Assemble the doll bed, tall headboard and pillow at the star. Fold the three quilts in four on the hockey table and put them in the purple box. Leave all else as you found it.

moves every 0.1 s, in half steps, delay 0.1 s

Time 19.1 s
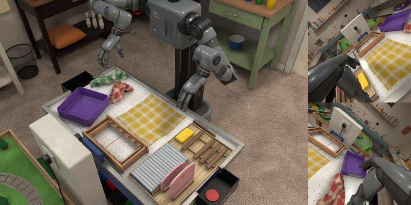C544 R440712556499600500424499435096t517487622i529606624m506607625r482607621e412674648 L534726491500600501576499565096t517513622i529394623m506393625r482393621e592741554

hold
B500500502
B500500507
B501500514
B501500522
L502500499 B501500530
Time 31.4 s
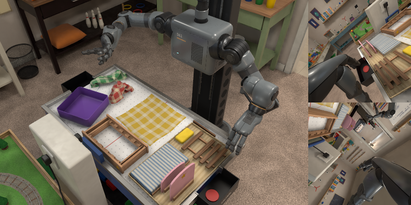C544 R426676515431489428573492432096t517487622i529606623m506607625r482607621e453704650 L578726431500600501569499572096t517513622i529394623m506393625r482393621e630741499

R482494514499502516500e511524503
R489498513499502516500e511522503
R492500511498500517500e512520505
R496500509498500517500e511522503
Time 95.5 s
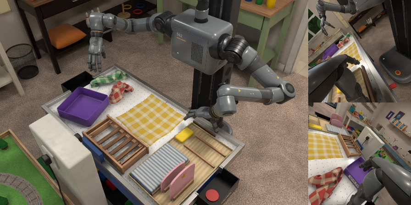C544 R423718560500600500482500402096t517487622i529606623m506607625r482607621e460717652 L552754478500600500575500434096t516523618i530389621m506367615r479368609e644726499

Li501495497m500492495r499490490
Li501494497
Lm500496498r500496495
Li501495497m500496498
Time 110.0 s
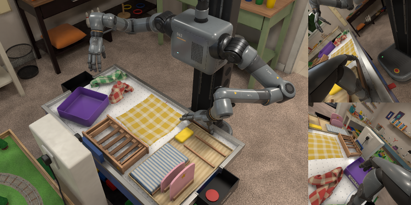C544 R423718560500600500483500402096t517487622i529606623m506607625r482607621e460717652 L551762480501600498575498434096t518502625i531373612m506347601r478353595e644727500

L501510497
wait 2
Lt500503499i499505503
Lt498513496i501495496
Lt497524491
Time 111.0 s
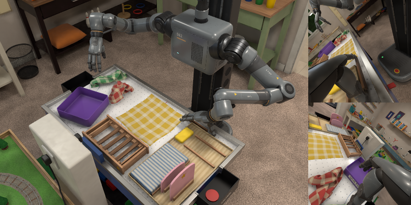C544 R423718560500600500482500402096t517487622i529606623m506607625r482607621e460717652 L551763480502600498575498434096t516520618i532366606m506347601r478353595e644727500

Li501495494
Lt500499500
Lt499506498i500499499
Lt499509496
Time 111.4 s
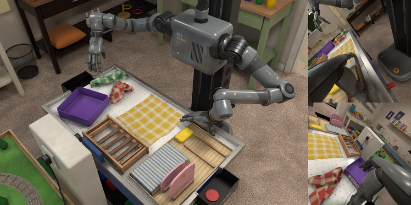C544 R423718560500600500482500402096t517487622i529606623m506607625r482607621e460717652 L551763480502600498575497434096t517515621i533360599m506347601r478353595e644727500

Lt499509496
L500498500
L500488500t500504498
L502474499t500502499
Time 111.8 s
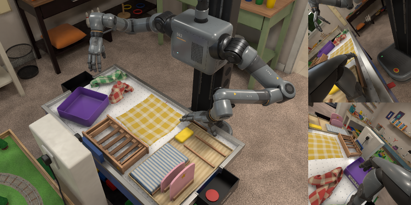C544 R423718560500600500482500402096t517487622i529606623m506607625r482607621e460717652 L551763480502600497575497434096t516524617i533360600m506347601r478353595e644727500

L504460498e505476484
L504450495e527406457
L504444482e529386451
L506438459499498503500e508432469
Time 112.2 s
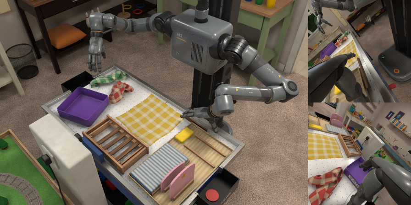C544 R423718560500600500482500402096t517487622i529606623m506607625r482607621e460717652 L552755479502600497575497434096t516526616i533360600m506347601r478353595e647718496

L507442435498496505500
L510454420497496506500
L513462412496496505500
L513464412496496505500
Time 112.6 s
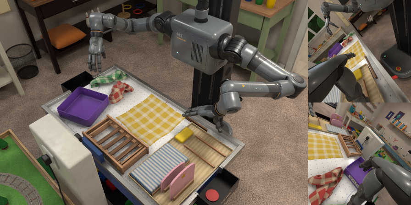C544 R423718560500600500483500402096t517487622i529606623m506607625r482607621e460717652 L553743467499600496577498436096t516526616i533360600m506347601r478353595e647709490

L513462412496496505500
L511464413497496506500
L512464410497496506500
L512464410496496505500e479474468
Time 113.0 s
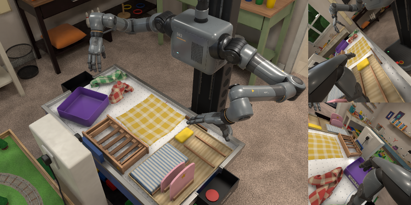C544 R423718560500600500482500402096t517487622i529606623m506607625r482607621e460717652 L556735448495600493578500438096t516526616i533360600m506347601r478353595e643707485

L513464412496496505500e479468468
L512464415494496505500e474474468
L511464413494496505500
L513464412496496505500
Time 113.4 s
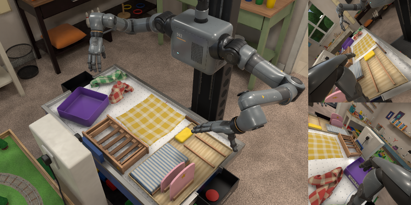C544 R423718560500600500482500402096t517487622i529606623m506607625r482607621e460717652 L559727428491599490580501440096t516526616i533360600m506347601r478353595e638702478

L512466419496496505500
L510470432496496505500
L506478447
L505484461497498504500
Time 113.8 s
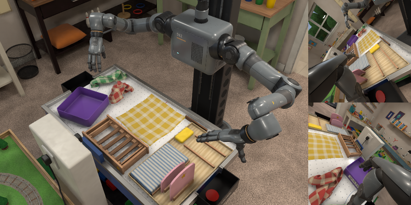C544 R423718560500600500482500402096t517487622i529606623m506607625r482607621e460717652 L561720411487598487581503442096t516526616i533360600m506347601r478353595e631698471

L503490476
hold
hold
R502500499
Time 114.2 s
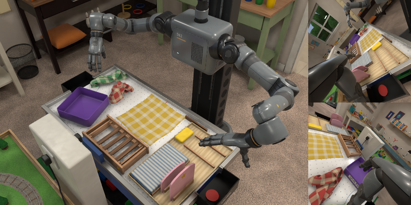C544 R423718560500600500482500402096t517487622i529606623m506607625r482607621e460717652 L562718406486598486582504443096t516526616i533360600m506347601r478353595e627697468

R508502489t500506502i499494501m500494500r501494500
R516504478t500511502i499489501m500488500r501488500
R527506466500498500500t500512501i499489501m500488500r501488500
R535508455t500512500i499488500m500488500r501489500
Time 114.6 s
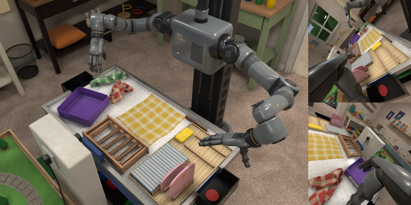C544 R425719558500600500483500402092t517492623i528599625m506601625r483601621e459717651 L562718406486598486582503443096t516526616i533360600m506347601r478353595e628697468

R546510442500496500500t500510500i499488500m500488500r501488500
R553512432t500511500i499489500m500488500r501488500
R557514428498496501500t500513500i499489500m500488500r501488500
R558514425t500511500i499488500m500488500r501488500
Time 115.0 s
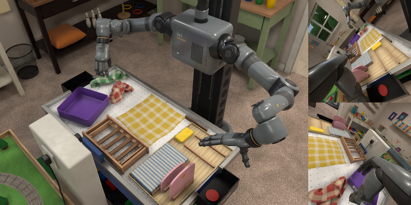C544 R434721546500600501485501401062t517506624i527585625m506586625r484586621e454714647 L562718406486598486582503443096t516526616i533360600m506347601r478353595e628697468

R558514425499498498500t500510500i499488500m500488500r501488500
R558514425499496498500t500509500i499488500m500488500r501488500
R556514426t500509500i499488500m500488500r501488500
R557514428498496501500t500510500i499494500m500495500r500494500
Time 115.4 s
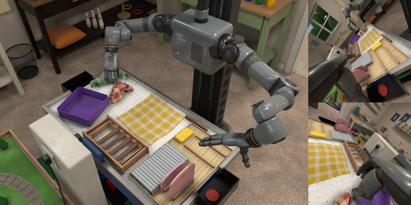C544 R447724530500600501487501401035t517519624i526570625m506571625r485571621e447711637 L562718406486598486582503443096t516526616i533360600m506347601r478353595e628697468

R559514427t500510500i500495500m500495500r500495500
R559514427497496499500t500506498i500494498m500497499e486524413
R560514428t500501500i500498500m500497500
R561514432500496500500t500503499i500498499
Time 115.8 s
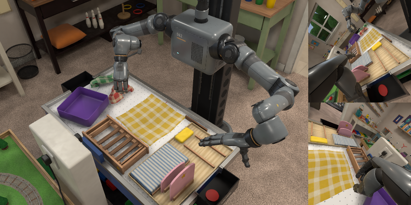C544 R461727512500600500490500401014t517531623i525560624m506563624r486563621e442716615 L562718406486598486582503443096t516526616i533360600m506347601r478353595e628697468

R566514436t501511497i500495499m500497499
R573516442498500501500t500499500i500501500m500499500
R579516452498510501500t500504499i500498499m500498499
R583516459499520498500t499495502i500504501m500501501
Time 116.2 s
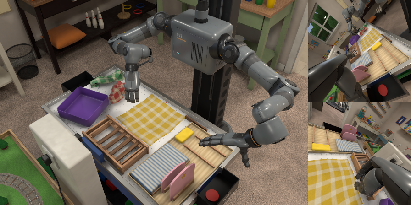C544 R474730500500600501491501400006t518536622i524558624m506561624r486562621e442718601 L562718406486598486582503443096t516526616i533360600m506347601r478353595e628697468

R586516466499524498500
R588516474500524500500
R590516478498526501500m500501500
R589516481498526501500
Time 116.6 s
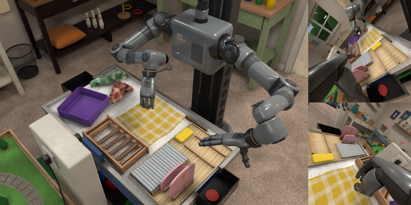C544 R492734493500600501475501403013t517532624i525561624m506561625r486562621e448722584 L562718406486598486582503443096t516526616i533360600m506347601r478353595e628697468

R590516482500524500500
R590516482502524499500
R591518484500524500500
R590524491500526500500e557494432
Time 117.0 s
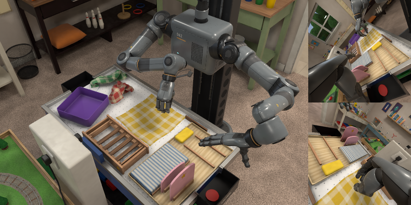C544 R511738489500600500457500410014t517531624i525562625m506562625r486562621e458724567 L562718406486598486582503443096t516526616i533360600m506347601r478353595e628697468

R584536506500528500500e541476440
R574544520500530500500e530466449
R555546528500528500500e520470460
R540540529500522500500e515474472
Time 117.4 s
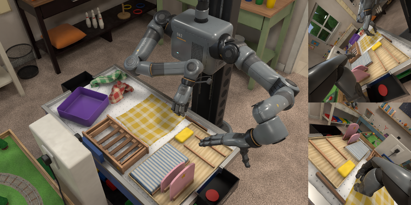C544 R530745490500600500439500421014t517531624i525562625m506562625r486562621e468721554 L562718406486598486582503443096t516526616i533360600m506347601r478353595e628697468

R528532524501516497500e509478479
R519522519501512497500e507478483
R510512511
R504504503500502500500
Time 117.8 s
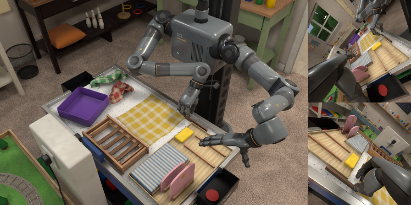C544 R536752495500600500429500430014t517531624i525562625m506562625r486562621e471716549 L562718406486598486582504443096t516526616i533360600m506347601r478353595e628697468

hold
hold
hold
hold
R500502500e495486496
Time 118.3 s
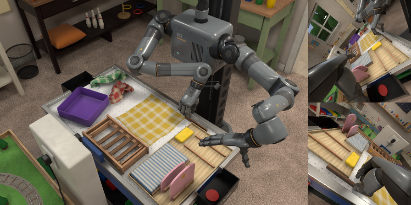C544 R537753496500600500428500430014t517531624i525562625m506562625r486562621e471715549 L562718406486598486582504443096t516526616i533360600m506347601r478353595e628697468

R499506498e495480494
R498510496e495484496
R499512498e495486496
R497512499e497484495
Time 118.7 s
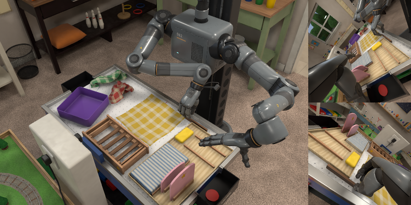C544 R536755495500600500428500430014t517531624i525562625m506562625r486562621e471712548 L562718406486598486582504443096t516526616i533360600m506347601r478353595e628697468

R499510498e497484495
R499510498e497484495
R500510500e498488496
R498510501e500486496
